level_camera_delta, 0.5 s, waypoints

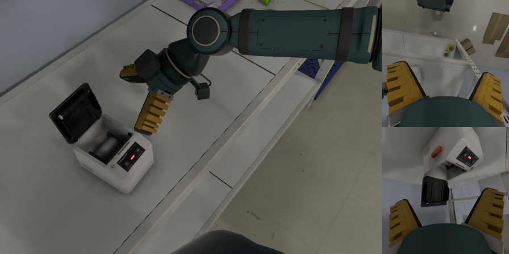R -84 477 371, -70 68 -23, 31 0 -95, 87. L 1 256 -27, 0 100 0, -63 0 -78, 87. Camera 638, 4 83 56, 100 -5 0

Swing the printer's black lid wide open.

R565468511500498499501 L500500500500500500501
